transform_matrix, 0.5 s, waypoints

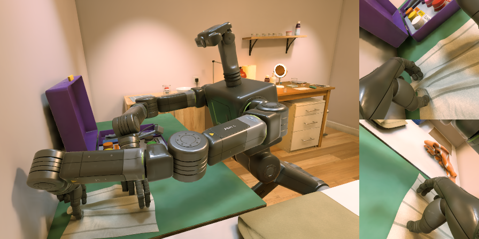R 503 193 27, 0 3 -100, -1 100 3, 70, tips 15 4 124, 24 89 126, 6 89 125, -10 40 66, -21 39 60. L 683 173 17, 0 -3 -100, -1 100 -3, 44, tips 15 -17 124, 24 -76 125, 6 -77 125, -10 -40 66, -21 -40 59. Base. Camera 541 753 440, -27 -91 -31, -95 30 -4
right matrix: -1.000 -0.006 -0.004 0.503 -0.006 0.999 0.034 0.193 0.003 0.034 -0.999 0.027; gripper: 0.070; thumb: 0.015 0.004 0.124; index: 0.024 0.089 0.126; middle: 0.006 0.089 0.125; ring: -0.010 0.040 0.066; little: -0.021 0.039 0.060
left matrix: -1.000 -0.010 0.001 0.683 -0.010 1.000 -0.029 0.173 0.000 -0.029 -1.000 0.017; gripper: 0.044; thumb: 0.015 -0.017 0.124; index: 0.024 -0.076 0.125; middle: 0.006 -0.077 0.125; ring: -0.010 -0.040 0.066; little: -0.021 -0.040 0.059
base: 0.000 0.000 0.000

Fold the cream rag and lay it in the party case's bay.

right index: 0.024 0.089 0.125; ring: -0.010 0.040 0.065
left matrix: -1.000 -0.010 0.001 0.683 -0.010 1.000 -0.029 0.172 -0.001 -0.029 -1.000 0.012; thumb: 0.015 -0.018 0.124; middle: 0.006 -0.076 0.125
